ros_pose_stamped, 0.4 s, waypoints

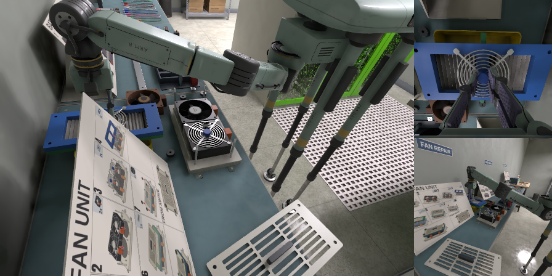R 853 90 107, 0 0 -100, 100 1 0, 22. Base. Camera 769 623 513, -29 -65 -70, -94 31 9
pose: {position: {x: 0.8532, y: 0.0899, z: 0.1073}, orientation: {x: 0.705, y: 0.709, z: -0.001, w: 0.001}}
gripper: {position: 0.0220}
base: {forward: 0.0000, left: 0.0000, turn_left: 0.000}

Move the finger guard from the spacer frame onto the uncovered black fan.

pose: {position: {x: 0.8428, y: 0.0878, z: 0.1203}, orientation: {x: 0.705, y: 0.709, z: -0.001, w: 0.002}}
gripper: {position: 0.0003}
base: {forward: -0.0002, left: 0.0000, turn_left: 0.000}
